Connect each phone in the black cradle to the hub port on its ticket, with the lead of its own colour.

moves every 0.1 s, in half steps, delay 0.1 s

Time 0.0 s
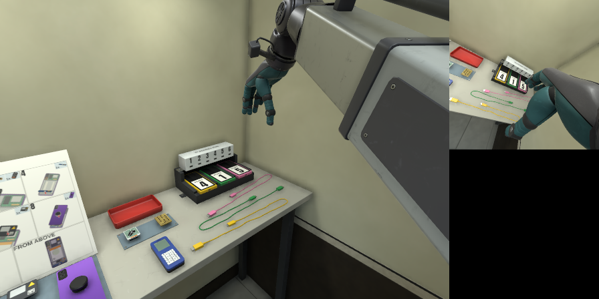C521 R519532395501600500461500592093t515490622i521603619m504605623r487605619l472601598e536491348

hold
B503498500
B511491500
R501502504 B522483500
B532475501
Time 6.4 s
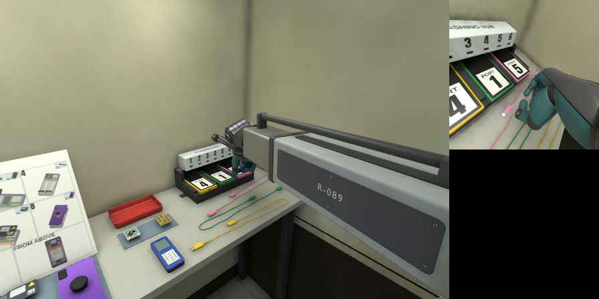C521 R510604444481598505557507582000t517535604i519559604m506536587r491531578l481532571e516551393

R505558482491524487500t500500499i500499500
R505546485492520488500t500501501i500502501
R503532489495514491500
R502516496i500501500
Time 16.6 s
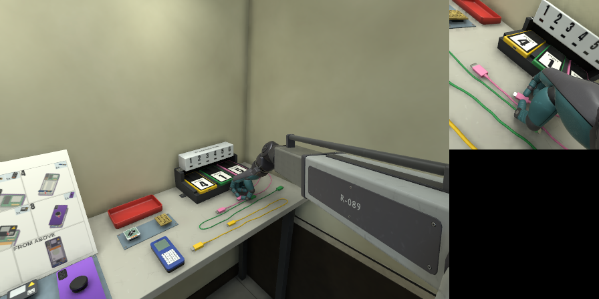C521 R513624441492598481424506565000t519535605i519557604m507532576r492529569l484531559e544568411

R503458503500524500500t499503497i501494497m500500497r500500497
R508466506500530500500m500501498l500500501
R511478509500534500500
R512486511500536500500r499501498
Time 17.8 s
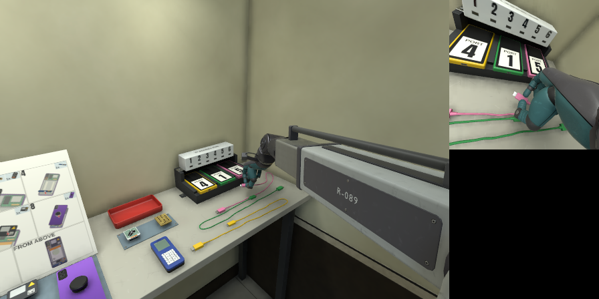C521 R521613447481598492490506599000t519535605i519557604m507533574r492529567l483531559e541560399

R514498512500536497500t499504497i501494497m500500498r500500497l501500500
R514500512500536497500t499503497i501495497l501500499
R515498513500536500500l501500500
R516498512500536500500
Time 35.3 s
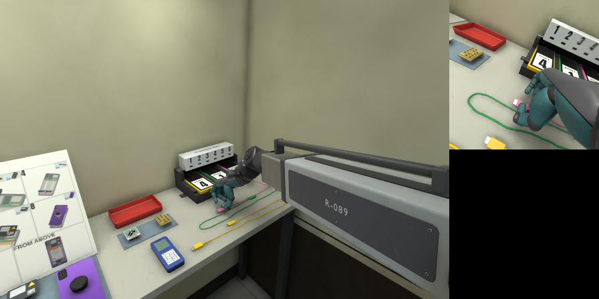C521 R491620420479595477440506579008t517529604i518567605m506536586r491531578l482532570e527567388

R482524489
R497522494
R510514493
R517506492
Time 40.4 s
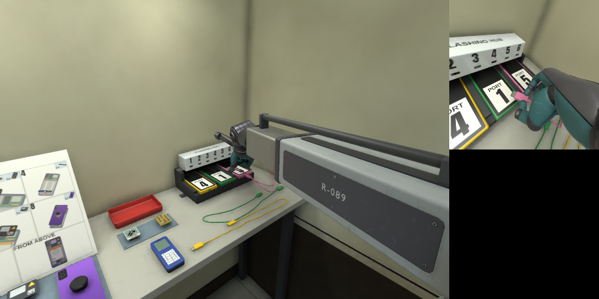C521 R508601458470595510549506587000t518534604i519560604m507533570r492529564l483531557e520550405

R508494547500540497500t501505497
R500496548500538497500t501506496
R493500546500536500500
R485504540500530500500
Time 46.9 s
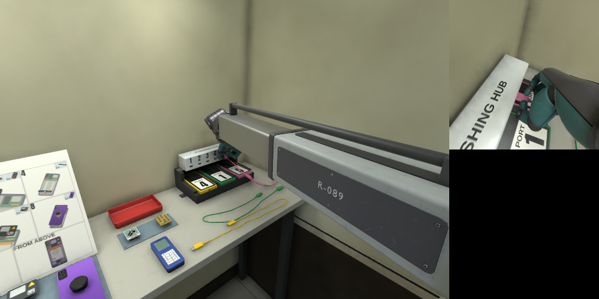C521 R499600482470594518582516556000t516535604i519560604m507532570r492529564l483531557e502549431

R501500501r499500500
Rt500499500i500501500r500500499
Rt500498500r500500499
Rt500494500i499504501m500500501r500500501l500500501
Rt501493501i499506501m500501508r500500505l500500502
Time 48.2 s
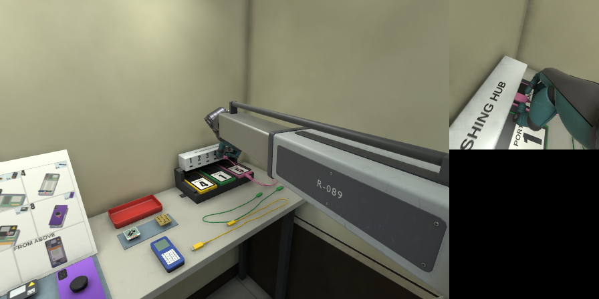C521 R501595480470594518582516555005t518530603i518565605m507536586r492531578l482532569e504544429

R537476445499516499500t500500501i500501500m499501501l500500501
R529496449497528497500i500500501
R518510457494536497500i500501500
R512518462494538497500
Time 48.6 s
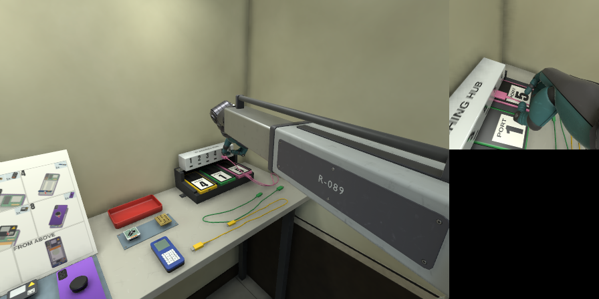C521 R506592470473594521589516542006t518530604i518566605m506537587r492532578l482532570e505542420

R510520467494538497500
R509520468494538497500
R509520468494536497500
R510520469494536497500
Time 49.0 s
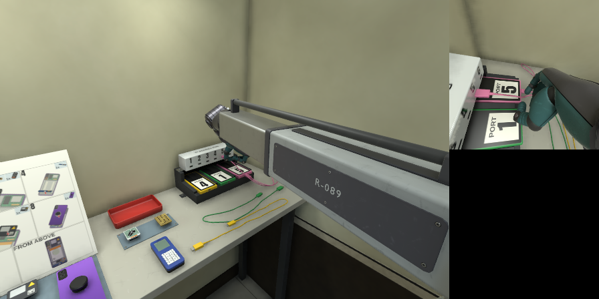C521 R509596462481595525598515516006t518530604i518566605m506537587r492532578l482532570e501545419

R509520471494538497500
R509522471493538498500
R507522469493538498500
R507520469494538497500
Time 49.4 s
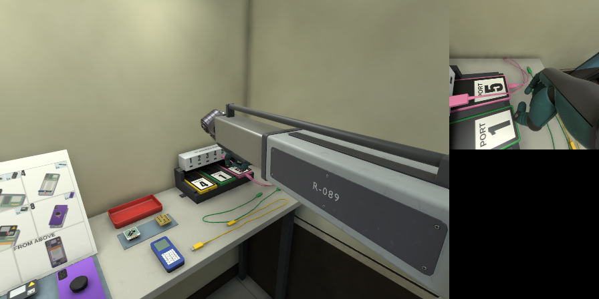C521 R511600456489596526598514488006t518530604i518566605m506537587r492532578l482532570e499548420

R507520469494536497500
R510522469494536497500
R510522469494538497500
R510522469493538498500
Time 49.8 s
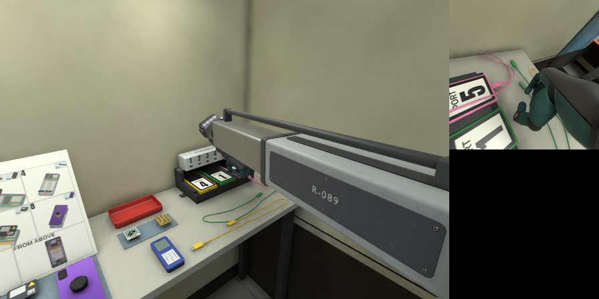C521 R513605449498597525592511462006t518530604i518566605m506537587r492532578l482532570e498553421

R509524468493536498500
R510526467494536497500
R512530465496536498500
R512532465496536498500
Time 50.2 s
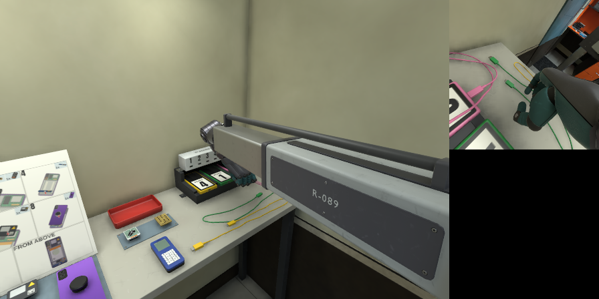C521 R515610441506598521578508438006t518530604i518566605m506537587r492532578l482532570e499558422

R512530468496532498500
R510524475494524500500
R505514485497514500500
R503506494497506500500
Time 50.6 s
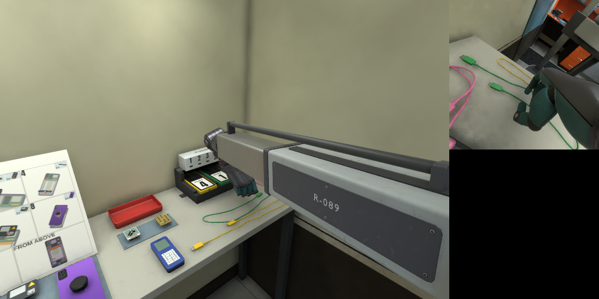C521 R518616435511598517563506423006t518530604i518566605m506537587r492532578l482532570e501562422

hold
hold
R500500500500500500500
R510502508500498500500
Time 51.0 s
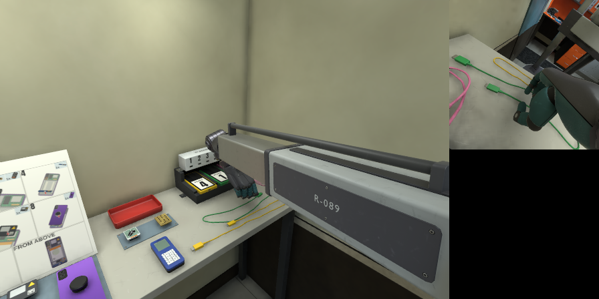C521 R518616434511598516563506422006t518530604i518566605m506537587r492532578l482532570e502563423

R524508521500494500500
R538514530500490500500
R545518535500488500500
R545520535500488500500
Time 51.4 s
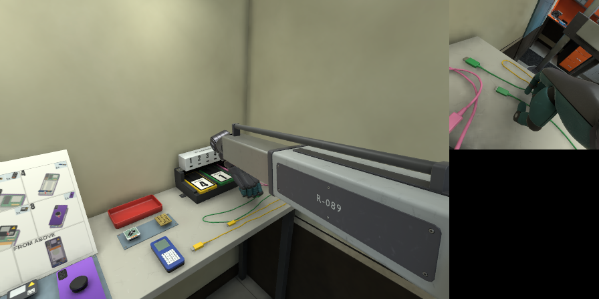C521 R525619440510598517567505426006t518530604i518566605m506537587r492532578l482532570e507565426

R539522532500490500500
R527524521501492501500
R514526509
R503520503
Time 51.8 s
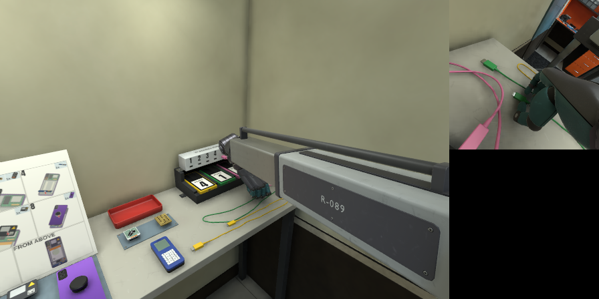C521 R531624444509598517571506430006t518530604i518565604m506537587r492532578l482532570e512569429

R500510500501500499500
hold
Ri499501503
hold
Rt500504500i500499502
Rt499505500i500497501
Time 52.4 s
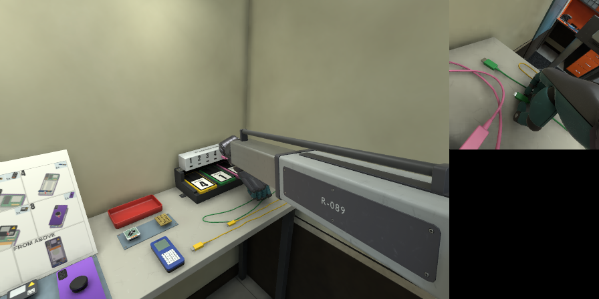C521 R531624444509598518571506430005t518530604i518564604m506537587r492532578l482532570e512570429

Ri500497501
Rt500503500i500497501
Ri500497501
Ri500501501
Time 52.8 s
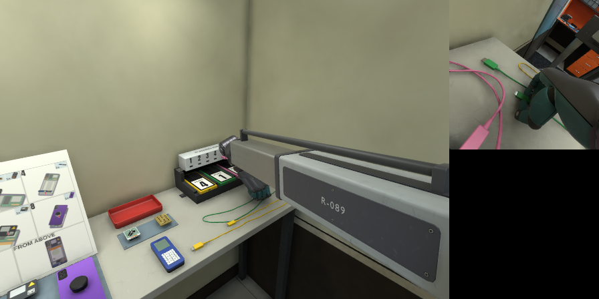C521 R531624444509598518572506430000t518535604i519560603m506536587r492532578l482532570e512570429

Rt500500499i500499500m500499499r500499499
Rt500502498i500497499m501498496r500499496l501499496
R500506503l502499496
Rt500504498i500496499m501498496r500499496
Rm500498496r500499496l501499496
Rt500503499m500498496r500499496l501499496
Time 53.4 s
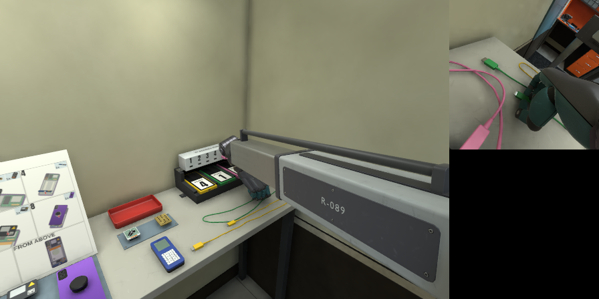C521 R531624444509598518572506430000t518536603i519559603m507534582r492530575l483531566e512570429

Rm500499496r500499496
R499496501i501495499m500499496r500499496l501500496
R499482501t501504499m500499496r500499496
R499466501500492500500t501503498i501496498m500499496r500499496l501500497
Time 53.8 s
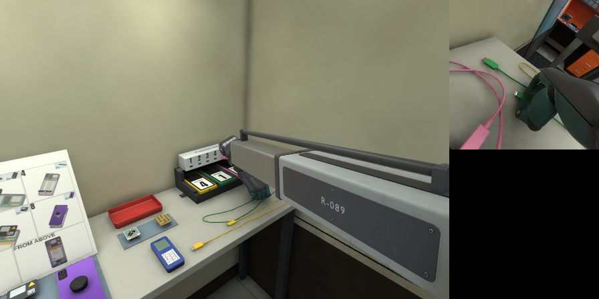C521 R530623444509598518571506430000t518536604i519559604m507532577r492529570l484530560e512569429

R497456500500480500500t500501499i500497499m500500497r500500496l500501498
R493460498500470500500i500498499m500501499r500501498l500501501
R489472497500466500500m500501501r500501500l500501503
R486484496500464500500m500501503l500500504
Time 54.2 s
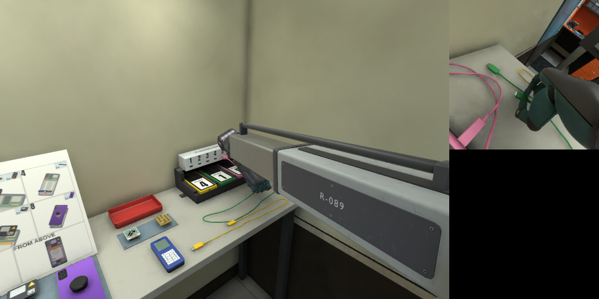C521 R529616444506598519582506442000t518536604i519560604m507533574r492529567l483531559e510562423

R483490496500462500500r499500501l500500504
R482492498500462500500
R482494498500462500500
R482496498501462499500
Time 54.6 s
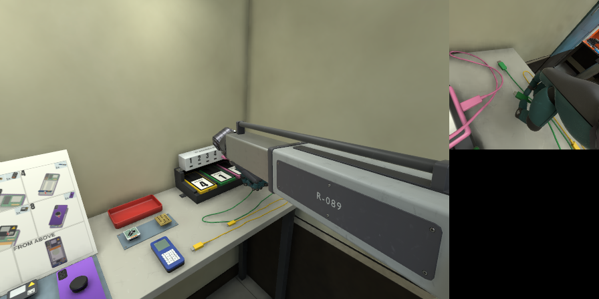C521 R525613443501598519594506467000t518536604i519560604m507533577r492530570l483531562e507560415

R482496498501464499500
R482498498501464501500
R483498496501462501500
R483498496500462500500
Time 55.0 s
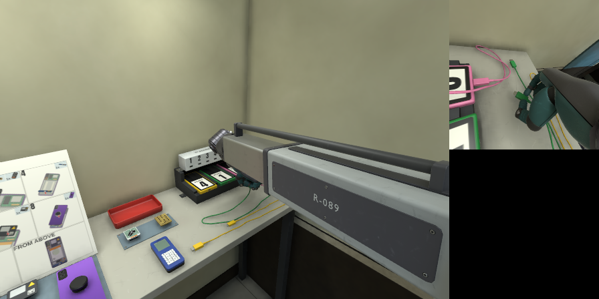C521 R521613443495598519600506497000t518536604i519560604m507533577r491530570l483531562e506559407

R480498499500462500500
R480498499501462501500
R480498499501464501500
R479500500500464500500i501496498m500500501r500500499
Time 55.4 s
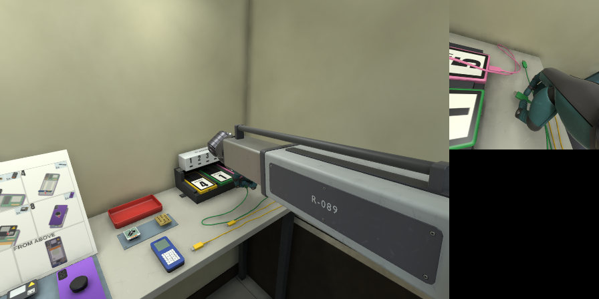C521 R517612442490598517597506522000t518536604i519560604m507533577r491530570l483531562e506559401

R479500503500462500500
R478502506501462501500
R478504512501464501500
R478508517501470501500
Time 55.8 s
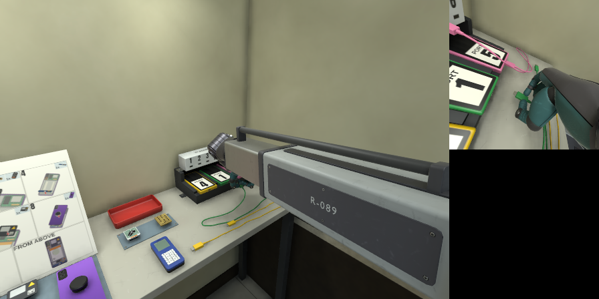C521 R511613443486598513586505550000t518535604i519560604m507533578r492530570l483531562e507559397

R477512526501476501500t500502499i501496497m500500499r500500497l501500500
R482512522500484500500i501495497m500500497r500500496l501500499
R492506512t500503498m500499496l501500497
Ri500496498m500499496r500499496
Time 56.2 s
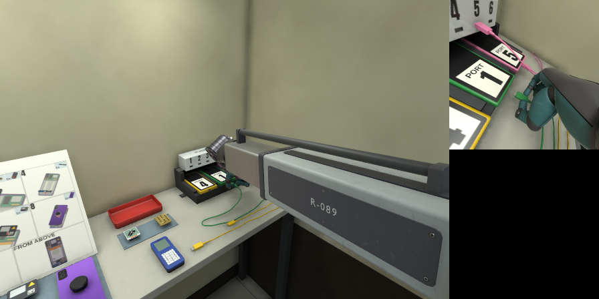C521 R507615447485598512580505560000t518535604i519559603m507533575r492530568l483531560e506561399

Rt500501499i500498499m500500498r500500497l501500499
Rm500501501r500500499l501500502
R500500503498500504500m500501503r500501501l501500503
R497500506494498505500m500501504r500500502l500500504
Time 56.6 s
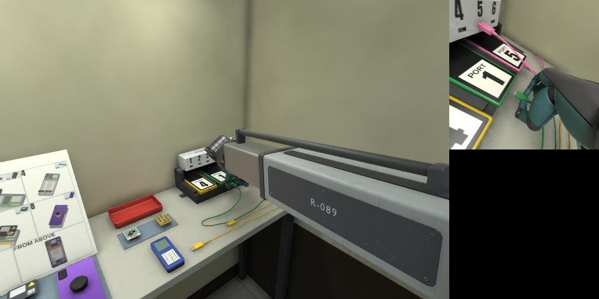C521 R507615447484598512580506560000t518535604i519559604m507533574r492529567l483531559e506561399

R498498507493498507500
R497498508493498507500
R497498508494498505500
R497500508
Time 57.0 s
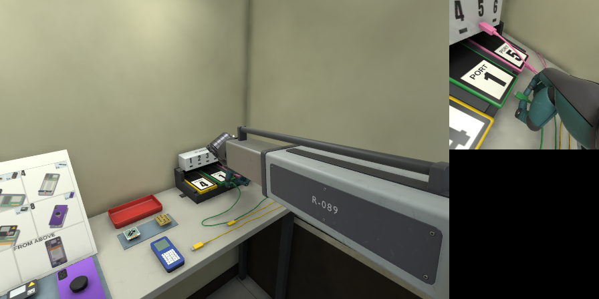C521 R507614448480598507578512561000t518535604i519559604m507534577r492529570l483531562e508559403

R497500506499500501500
R497500506
R497500506
hold
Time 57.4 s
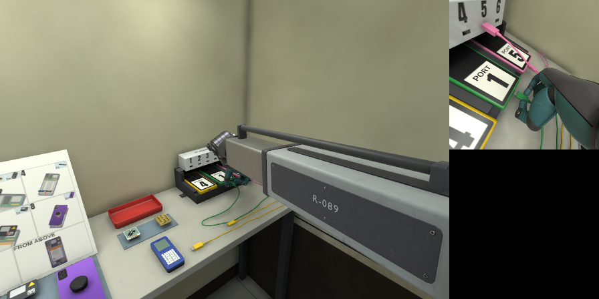C521 R506614449479598506578514561000t518535604i519559604m507534577r492529570l483531562e507559404

hold
R500500503
hold
hold
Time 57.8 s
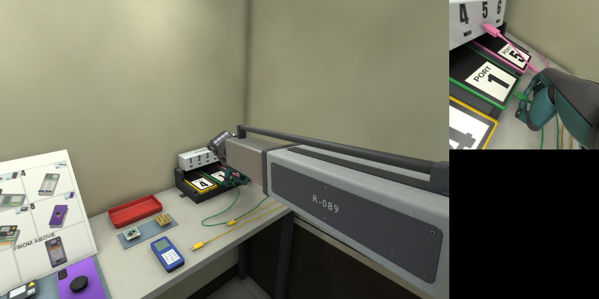C521 R506614449479598506578514561000t518535604i519559604m507534577r492529570l483531562e507559404

R497500503499500501500t500502499i501496498m500500499r499500498
R496500504m500499498r499500497l501500499
R497500506499502501500t500503498i501495497m500499496r500500496l501500498
R497502506t501504498m500499496l501500497
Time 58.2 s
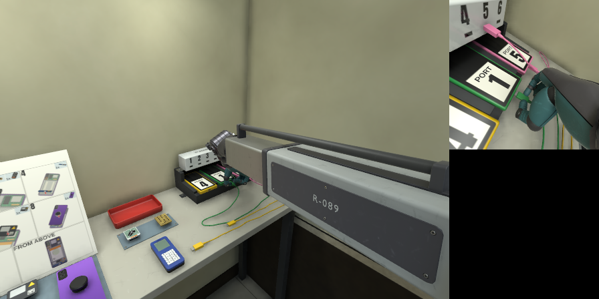C521 R505614450478597505578514560000t517535604i519559603m507533575r492529568l483531561e507559405

Rt501505497i501494497m500499496r500500496l501500497
Rm500500497r500500496
Rm500500497
hold
Rt501502499i500497499m500499500r500500499
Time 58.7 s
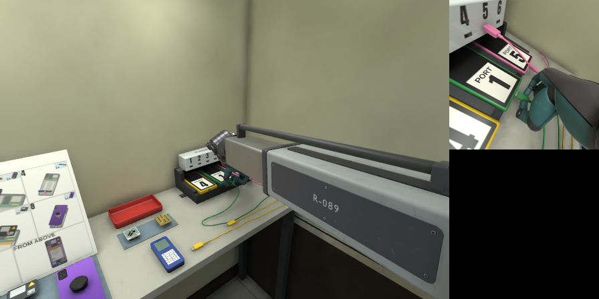C521 R505614450478597505579515560000t517536604i519559603m507533571r492529564l483530557e507559405

R500500503t500499500i500500499m500500501r500500501l500500501
R501500501i500501500
Rt500499500m500500501
Rt500499499i500501500
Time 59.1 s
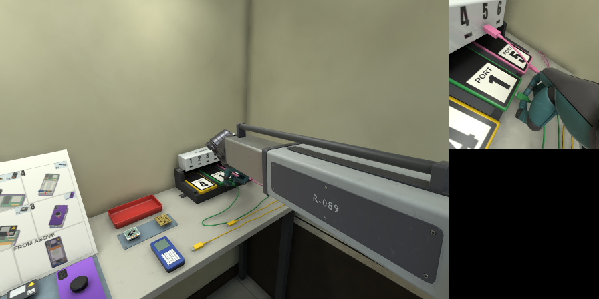C521 R505614450478597505579515560000t517535604i519560603m507533571r493529565l482530558e507559405

Rt500498500
R500502500500500497500t500495500i499504501
R500502500504500496500
R500504500506500495500t500498500i500502501
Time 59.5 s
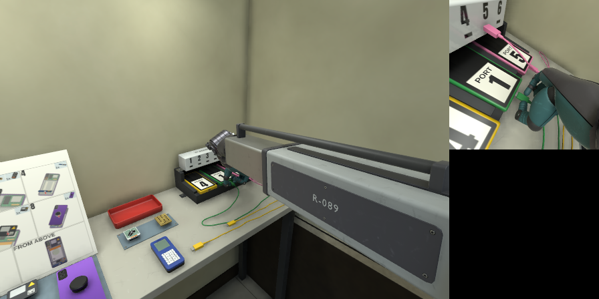C521 R505614450479598506579513560002t517530604i518563604m507532572r493529566l482530558e506559404

R500504500506500495500i500501500m500501506r499500503l500500502
R500504500506500495500t501501500m499502509l501499506
R500504500506500495500i500501501m499502510r499502509l500501508
R500504500504500496500m499503508l500501505
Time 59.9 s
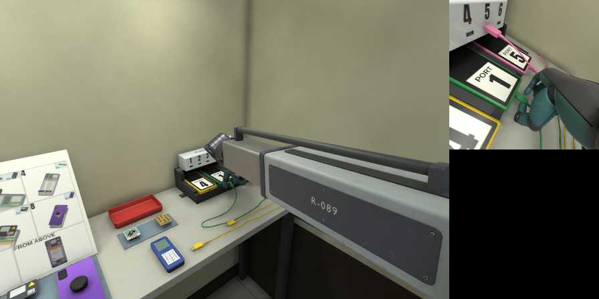C521 R505615450483598510579508561003t517530604i518564604m507533578r492529569l482530561e505561402

Ri499500501m500501503r500502506l500501504
R501502499501500499500m500501503r500501503l500501502
Rm500501503r500500503l500501505
R501500501
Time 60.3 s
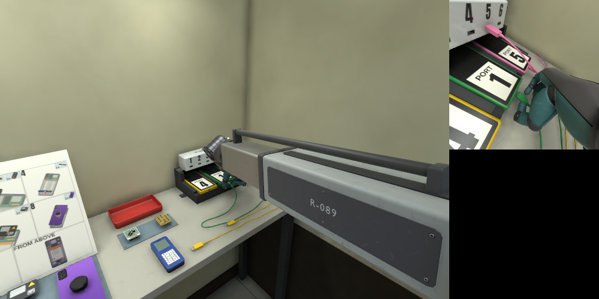C521 R505616450484598512579505561004t517531604i518565605m506535584r492531576l482531567e504562401

R500500503500502500500m500501502r500500501
R499502501500506500500
R497504500500508500500l500501501
R497504497499510501500
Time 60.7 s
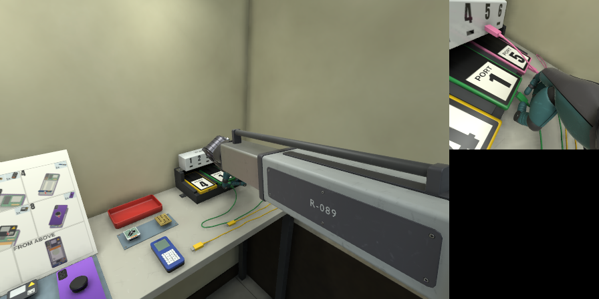C521 R505616450485598513581505559005t517531604i518565605m506536586r492531578l482532570e503562402

R497502497499510501500
R497502500500510500500
R497502500
R499502501500504500500
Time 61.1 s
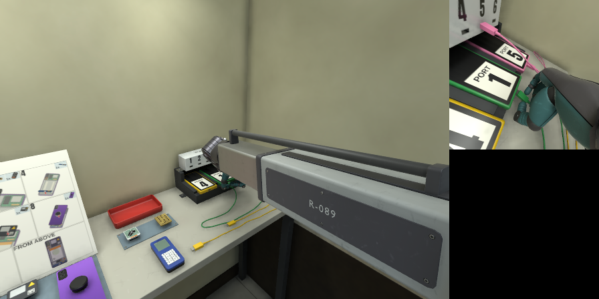C521 R504616449485598514585505553005t518531604i518565605m506536586r492531578l482532570e501563402

hold
R501500501
hold
Rt500504500i501496499
Rt500505500i501495499
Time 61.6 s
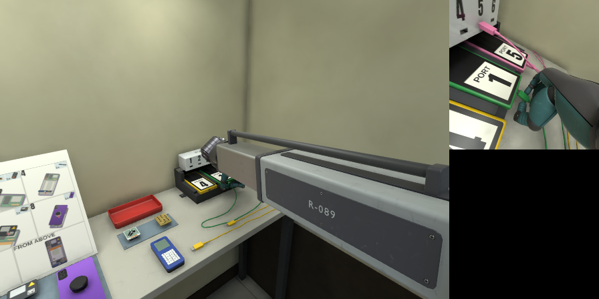C521 R504616449485598514585505552004t518531604i518564605m506536586r492531578l482532570e501563402

Ri501495499
Ri501495499
Rt500500498i500497498
Rt501508495i502490494m500499497r500499497l501499498
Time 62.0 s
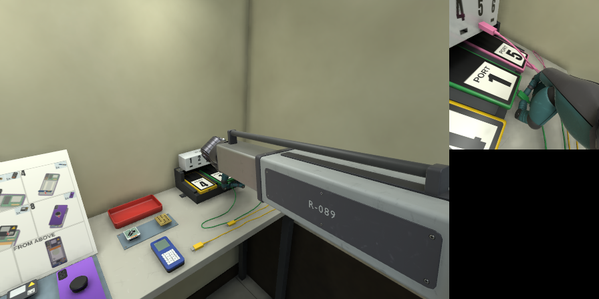C521 R504616449485598514585505552000t518535604i519560605m506536586r492531578l482532570e501563403

Rt502515490i503484489m500498496r500499496l501499496
Rt502517490i504483488m500498496r500499496l502499496
Rt502517490i504482487m500498496r500499496l502500496
R498498504499498501500t502517490m500498496r500499496l502500496
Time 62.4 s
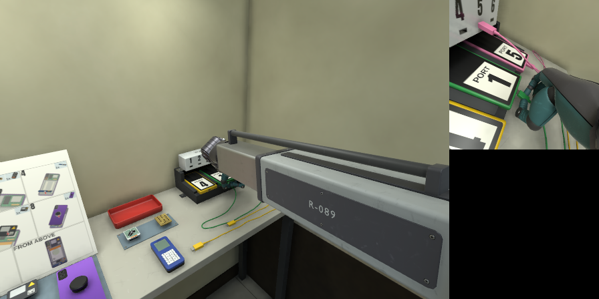C521 R504616449485598514585505552000t518537602i519558604m507534582r492530574l483531566e501563402

Rm500499496r500499496l501499496
R498498507497498503500m500499496r500499496l501499496
R495498507m500499496r500499496l500499496
R495498507m500499496r500499496
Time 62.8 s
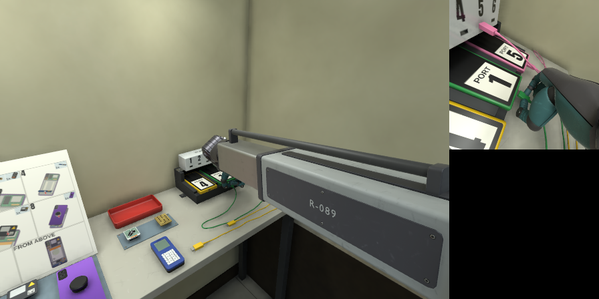C521 R504616450484598512585507553000t517537603i519559604m507533577r492529570l484530560e502562404

R495498507m500499496r500499496l500500498
R495498510m500499496r500499496l500501498
R495500510500498500500
R494500511m500500497r500500497
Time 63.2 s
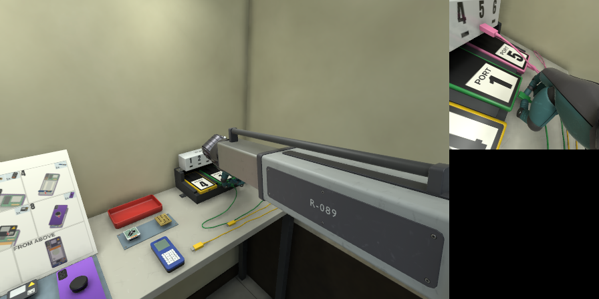C521 R504616450484598512585507553000t516537603i519559604m507531573r492528566l483531557e502562404

R494500511500496500500
R494500511500494500500
R494500511500494500500
R494500511500494500500
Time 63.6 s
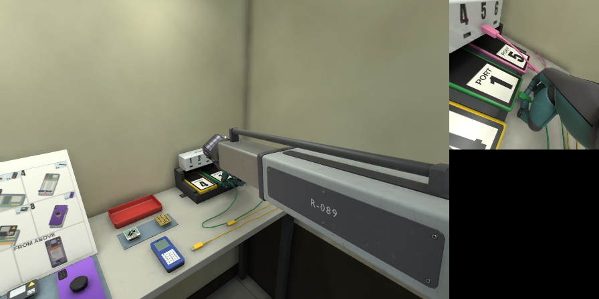C521 R504616450483598512583507555000t515538603i519559604m507532571r492528565l483531557e502562404

hold
hold
R494502505
hold
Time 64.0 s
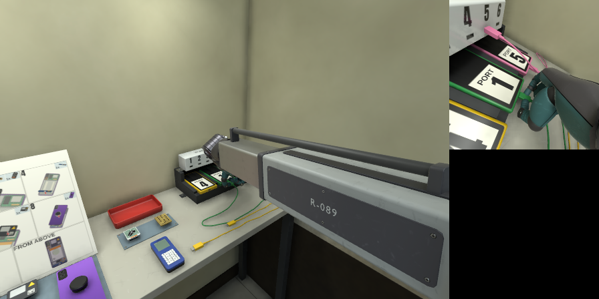C521 R504616451483598512583507556000t515538602i519559604m507532571r492528565l483531557e502562404

Rt506516491i504481486m500501499r500501498
Rt503508496i502490494r500500499
R496500504t500500499i499500500m500500501r500500501
R497500503t500499500i500501500m500499501r500500501
R501502501499498499500
Rt500498500i500500499
